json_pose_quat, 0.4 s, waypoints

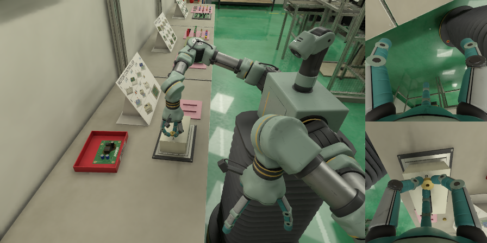R 482 -109 133, 0 0 -100, 69 -73 0, 20, tips 0 -15 145, 17 10 146, -16 10 146. L 299 396 311, 0 0 -100, 0 -100 0, 142, tips 0 82 147, 71 -41 147, -71 -41 147. Base. Camera 492 703 823, -5 -79 -61, -100 5 1
{"right": {"position": [0.482, -0.109, 0.133], "rotation": [0.001, -0.930, -0.369, -0.001], "gripper": 0.020, "thumb": [0.000, -0.015, 0.145], "index": [0.017, 0.010, 0.146], "middle": [-0.016, 0.010, 0.146]}, "left": {"position": [0.299, 0.396, 0.311], "rotation": [0.001, 1.000, 0.000, -0.001], "gripper": 0.142, "thumb": [0.000, 0.082, 0.147], "index": [0.071, -0.041, 0.147], "middle": [-0.071, -0.041, 0.147]}, "base": [0.000, 0.000, 0.000]}

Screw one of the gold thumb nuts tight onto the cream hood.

{"right": {"position": [0.482, -0.111, 0.125], "rotation": [-0.001, -0.707, -0.707, 0.001], "gripper": 0.005, "thumb": [0.000, 0.004, 0.134], "index": [-0.012, -0.005, 0.127], "middle": [0.012, -0.002, 0.128]}, "left": {"position": [0.299, 0.397, 0.311]}, "base": [0.000, 0.000, -0.001]}
